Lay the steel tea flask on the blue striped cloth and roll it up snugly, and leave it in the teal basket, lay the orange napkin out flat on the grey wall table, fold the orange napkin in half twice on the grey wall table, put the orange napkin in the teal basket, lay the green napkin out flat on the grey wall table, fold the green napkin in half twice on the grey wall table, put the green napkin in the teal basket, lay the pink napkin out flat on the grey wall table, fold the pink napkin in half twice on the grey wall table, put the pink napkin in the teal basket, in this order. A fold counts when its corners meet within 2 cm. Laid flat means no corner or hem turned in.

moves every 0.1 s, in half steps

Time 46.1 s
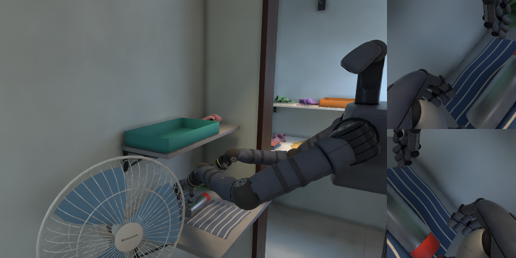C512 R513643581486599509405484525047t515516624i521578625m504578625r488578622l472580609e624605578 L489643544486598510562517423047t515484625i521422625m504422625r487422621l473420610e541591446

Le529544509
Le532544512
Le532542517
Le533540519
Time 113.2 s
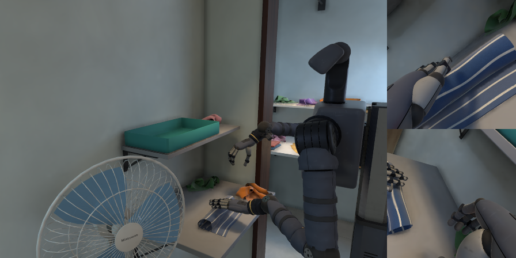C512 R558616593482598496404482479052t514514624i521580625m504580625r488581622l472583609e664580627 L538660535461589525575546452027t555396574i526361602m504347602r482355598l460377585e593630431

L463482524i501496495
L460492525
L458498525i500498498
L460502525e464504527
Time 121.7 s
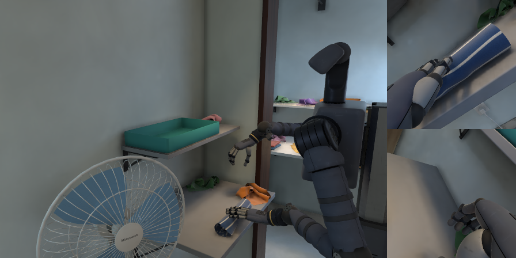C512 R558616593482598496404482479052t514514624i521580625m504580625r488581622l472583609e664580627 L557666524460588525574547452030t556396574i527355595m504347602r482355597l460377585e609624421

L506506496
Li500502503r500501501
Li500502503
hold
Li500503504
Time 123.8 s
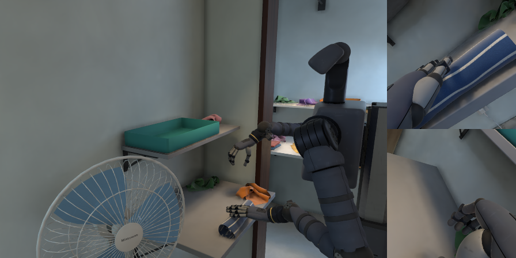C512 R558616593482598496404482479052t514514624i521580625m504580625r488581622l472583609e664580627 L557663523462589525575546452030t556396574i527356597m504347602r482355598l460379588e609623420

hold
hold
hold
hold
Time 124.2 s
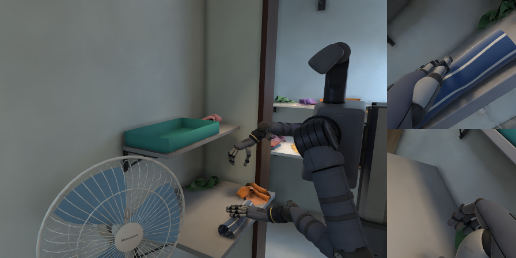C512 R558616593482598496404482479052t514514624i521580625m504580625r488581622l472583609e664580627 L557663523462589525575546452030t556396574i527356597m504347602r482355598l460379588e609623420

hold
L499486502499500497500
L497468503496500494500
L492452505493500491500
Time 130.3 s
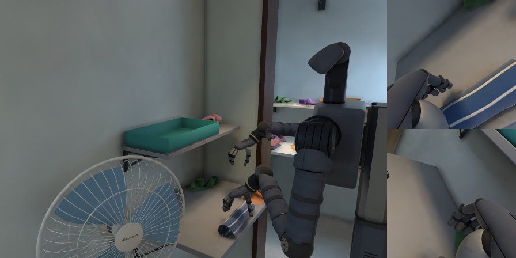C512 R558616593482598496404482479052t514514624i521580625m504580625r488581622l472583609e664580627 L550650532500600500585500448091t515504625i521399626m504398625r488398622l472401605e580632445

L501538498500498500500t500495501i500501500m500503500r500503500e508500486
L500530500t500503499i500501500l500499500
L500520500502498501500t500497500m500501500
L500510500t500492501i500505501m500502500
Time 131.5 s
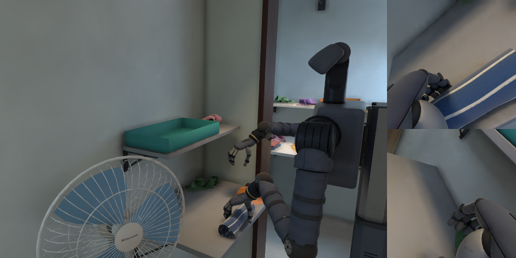C512 R558616593482598496404482479052t514514624i521580625m504580625r488581622l472583609e664580627 L550657532500600501586501449077t515499625i521408625m504407625r488406622l472408608e582632442

Lt500498500i500501500m500502500r500502500l500499500
Lt500495500i500505500m500502500r500508500l500503500
Lt500485500i500510500m500506500
Lt500497500i500505500r500504500
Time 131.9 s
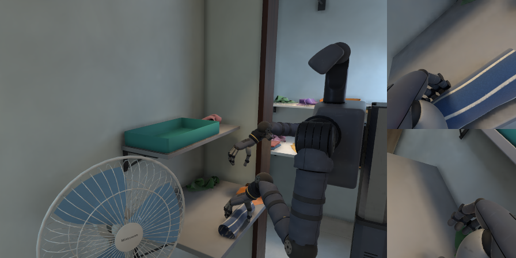C512 R558616593482598496404482479052t514514624i521580625m504580625r488581622l472583609e664580627 L550657532500600501586501449064t515491625i521414625m504411625r488414622l473415610e582632442

Lt500500499m500505500r500501500
Lt500492499i500507500m500504500r500507500l499503499
Lt501476496i500515499m500506499
Lt502466493i500520498m500509499r500507500l499504498
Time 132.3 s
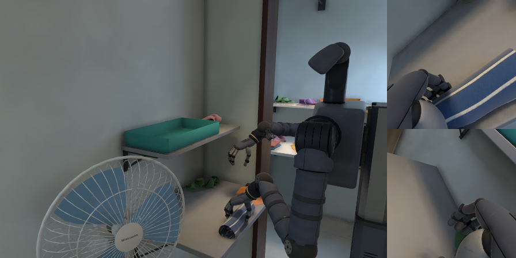C512 R558616593482598496404482479052t514514624i521580625m504580625r488581622l472583609e664580627 L550657532500600501586501449052t515485624i521419625m504417625r488418622l473419610e582632442

Lt500499500i500501500m500500501r500504500l499499499
Lt500489499i500507499m500503500r500502499l500503500
Lt501477495i500514498m500506499r500503499
Lt502466491i500519497m500509498r500504499
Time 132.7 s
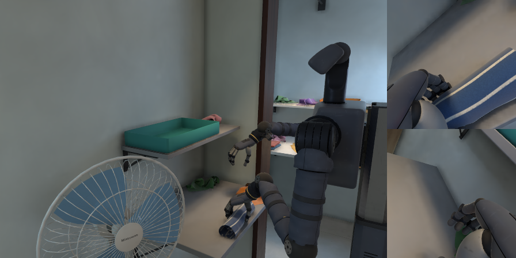C512 R558616593482598496404482479052t514514624i521580625m504580625r488581622l472583609e664580627 L550657532500600501586501449051t516485624i521419625m504419625r487419621l472420609e582632442

Lt502466491i500519497m500509498l500502500
Lt502466491r500504500l500503500
Li499520497
Lt501468492i499520497
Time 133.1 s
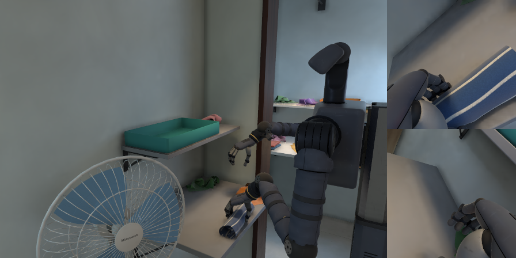C512 R558616593482598496404482479052t514514624i521580625m504580625r488581622l472583609e664580627 L550657532500600501586501449050t516484624i521419625m504419625r487420622l472422609e582632442

Li500519497r500504500l500502500
Lt501469492
Ll500502500
Lt501470493
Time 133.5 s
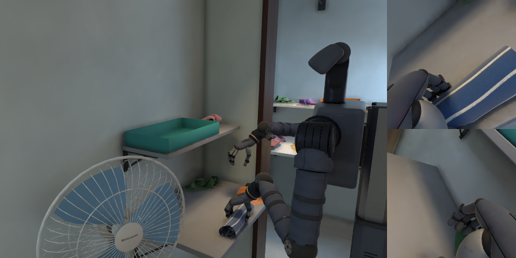C512 R558616593482598496404482479052t514514624i521580625m504580625r488581622l472583609e664580627 L550657532500600501586501449050t516484624i521419625m504420625r487420622l472423609e582632442

Li500518497m500508499
hold
Lt501471493
hold
hold
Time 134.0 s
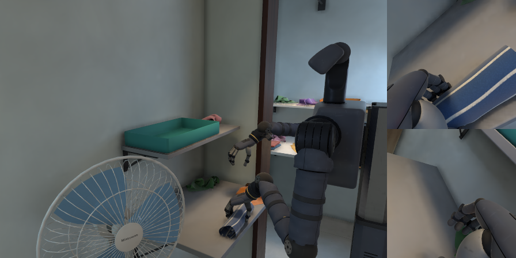C512 R558616593482598496404482479052t514514624i521580625m504580625r488581622l472583609e664580627 L550657532500600501586501449050t516484624i521419625m504420625r487421622l472423609e582632442

hold
hold
Li500517498
hold
hold
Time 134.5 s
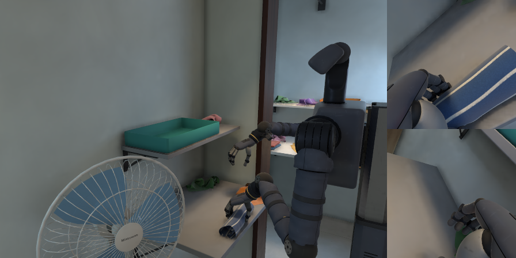C512 R558616593482598496404482479052t514514624i521580625m504580625r488581622l472583609e664580627 L550657532500600501586501449050t516484624i521419625m504420625r487421622l472423609e582632442

Lt501472494
hold
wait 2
Lr501504499
Lt501471493
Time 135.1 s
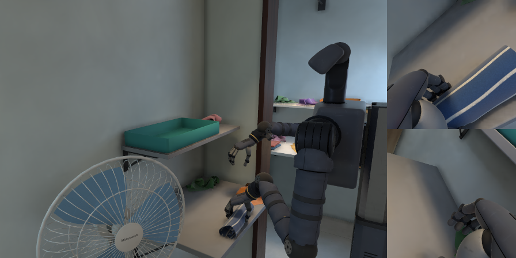C512 R558616593482598496404482479052t514514624i521580625m504580625r488581622l472583609e664580627 L550657532500600501586501449050t516485624i521419626m504420625r487421622l472423609e582632442

hold
hold
Lt501470493i500518497
hold
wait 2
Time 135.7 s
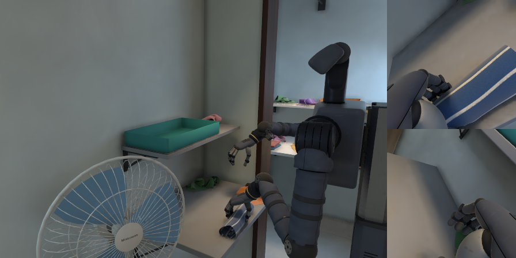C512 R558616593482598496404482479052t514514624i521580625m504580625r488581622l472583609e664580627 L550657532500600501586501449050t516485624i521420626m504420625r488421621l472423609e582632442

L500498500
R500502500e500496500 L500494500e498492499
Re501490498 L500488500e498486499
Re501488496 L500480500e500480500
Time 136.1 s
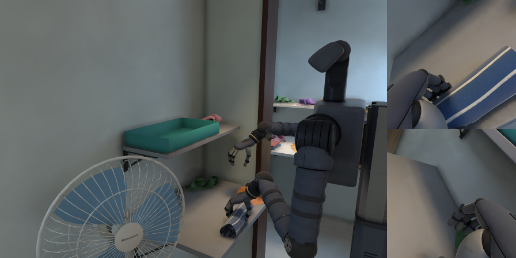C512 R558616593483598496404482479052t514514624i521580625m504580625r488581622l472583609e664579627 L550656532500600501586501449050t516485624i521419626m504420625r488421621l472423609e582630442

Re501486496 L501476498e500476500
R500500500500500500500e501482496 L501470498e500472500
Re502480494 L500466500e499468502
Re502476494 L500462500e499464502
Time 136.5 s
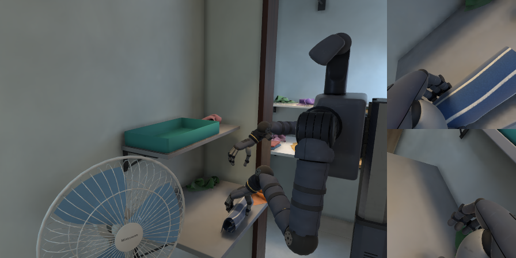C512 R558616593483598496404482479052t514514624i521580625m504580625r488581622l472583609e665575626 L550649532500600501586501449050t516485624i521419626m504420625r488421621l472423609e582624442

Re502476494 L500462500e499462502
Re503476493 L500460500e499462502
Re501476492 L500458500t501470493e499462502
Re501476492 L500456500e499462502
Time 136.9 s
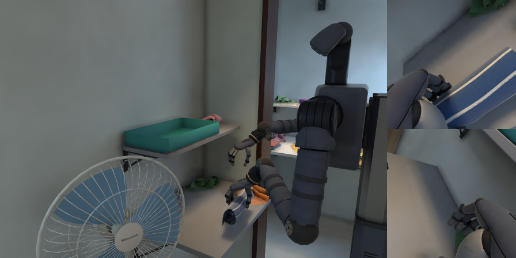C512 R558616593483598496404482479052t514514624i521580625m504580625r488581622l472583609e665570624 L550640532500600501586500449050t516485624i521419626m504420625r488421621l472423609e582616442

Re501476492 L500456500e499462502
Re501476492 L500456500e499462502
Re499476491 L500458500e499462502
Re498476493 L500462500e500460500
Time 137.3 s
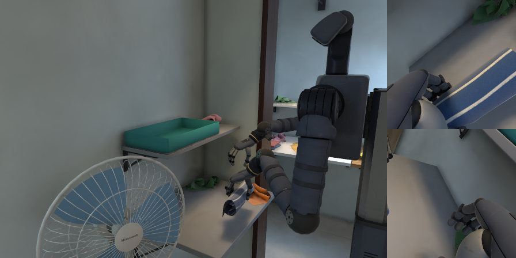C512 R558616593483598496404482479052t514514624i521580625m504580625r488581622l472583609e665565623 L550631532500600501586501449050t516485624i521419626m504420625r488421621l472423609e582607442

Re499476491 L500466500e501460498
R500498500e499476491 L500470500e501460498
Re498480493 L498474499t501470493e501468498
Re500486496 L501478498i499517497e500478500
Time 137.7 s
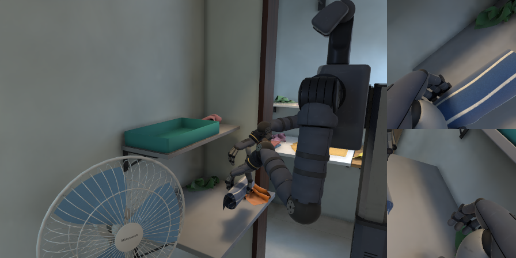C512 R558616593483598496404482479052t514514624i521580625m504580625r488581622l472583609e665559621 L550624532500600501586500449050t516485625i521419625m504420625r488421621l472423609e582599442

Re499490497 L501482498t501470493e500486500
R500498500 L498488499e500490500
L498494499
Li500518498
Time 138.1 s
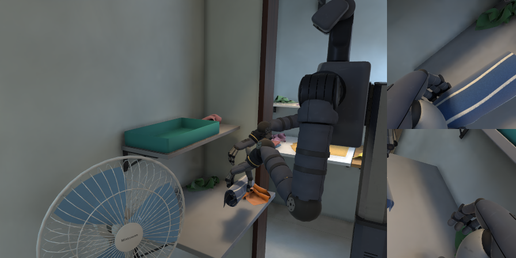C512 R558616593483598496404482479052t514514624i521580625m504580625r488581622l472583609e665558621 L550623532500600501586501449051t516485625i520419625m504420625r488422621l472424609e582597442

hold
hold
hold
Lt502469493i500519497
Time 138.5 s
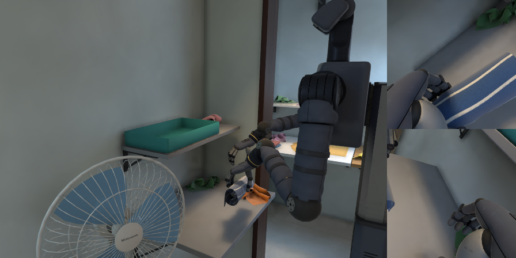C512 R558616593483598496404482479052t514514624i521580625m504580625r488581622l472583609e665558621 L550622532500600501586501449051t515485625i521418626m504420625r488422621l472424609e582597442

hold
hold
hold
hold
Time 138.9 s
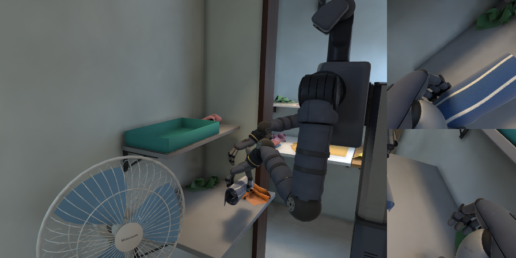C512 R558616593483598496404482479052t514514624i521580625m504580625r488581622l472583609e665558621 L550622532500600501586501449051t515485625i521418626m504420625r488422621l472424609e582597442

hold
hold
hold
hold
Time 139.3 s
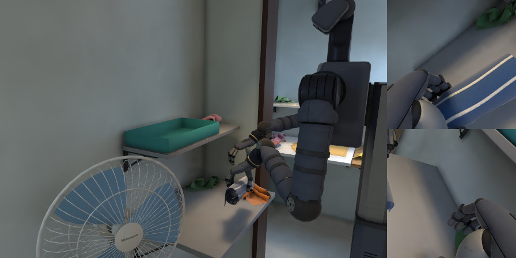C512 R558616593483598496404482479052t514514624i521580625m504580625r488581622l472583609e665558621 L550622532500600501586501449051t515485625i521418626m504420625r488422621l472424609e582597442

hold
hold
hold
hold
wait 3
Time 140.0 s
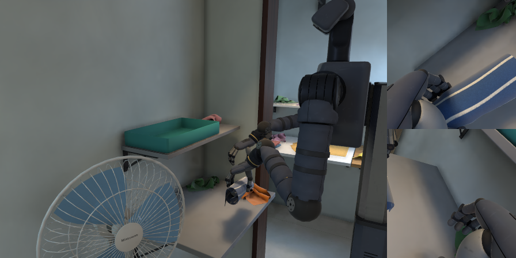C512 R558616593483598496404482479052t514514624i521580625m504580625r488581622l472583609e665558621 L550622532500600501586501449051t515485625i521418626m504420625r488422621l472424609e582597442

L489484500503500503500
L476466501505502508500
L463446503508502514500
L455430504509502516500
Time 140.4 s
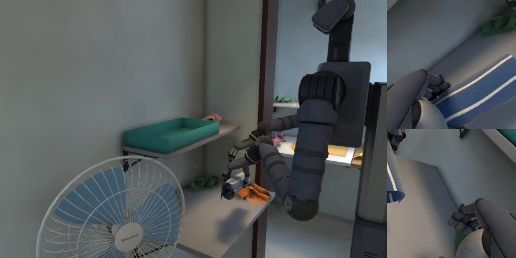C512 R558616593483598496404482479052t514514624i521580625m504580625r488581622l472583609e665558621 L545616533494600504585507448051t515485625i521418626m504420625r488422621l472424609e579596442

L454424502511504517500
L457422500512504518500
L462420498512502518500e463490501
L467416496511502517500
